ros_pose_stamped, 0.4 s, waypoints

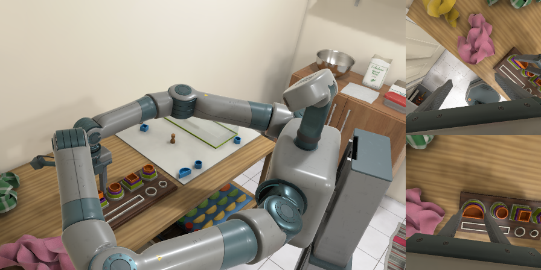R 663 163 94, 0 0 -100, -38 -93 0, 64. L 553 369 226, -1 0 -100, 48 -88 0, 128. Base. Camera 86 917 1023, 23 -78 -58, -93 -36 11
right_pose: {position: {x: 0.6634, y: 0.1630, z: 0.0938}, orientation: {x: 0.981, y: -0.193, z: 0.000, w: 0.000}}
right_gripper: {position: 0.0645}
left_pose: {position: {x: 0.5532, y: 0.3692, z: 0.2257}, orientation: {x: 0.969, y: 0.246, z: -0.004, w: 0.000}}
left_gripper: {position: 0.1280}
base: {forward: 0.0000, left: 0.0000, turn_left: 0.000}

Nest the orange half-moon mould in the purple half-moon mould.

right_pose: {position: {x: 0.6619, y: 0.1627, z: 0.0894}, orientation: {x: 0.981, y: -0.193, z: 0.000, w: 0.000}}
right_gripper: {position: 0.0547}
left_pose: {position: {x: 0.5531, y: 0.3689, z: 0.2258}, orientation: {x: 0.969, y: 0.246, z: -0.003, w: 0.000}}
base: {forward: 0.0001, left: 0.0000, turn_left: 0.000}
